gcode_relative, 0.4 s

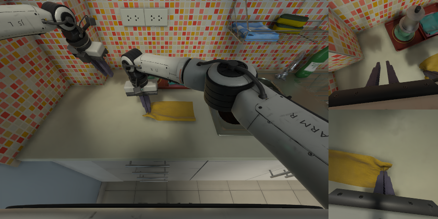R 523 80 14, 0 -9 -100, 2 100 -9, 2. L 654 278 135, 33 -9 -94, -25 -97 1, 22. Base. Head 0 50. Camera 146 0 470, 64 0 -77, 0 -100 0

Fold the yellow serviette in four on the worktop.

T1 G91 G1 X0.7 Y-0.7 Z2.8 A0.1 B-0.2 C0.0 S3.2
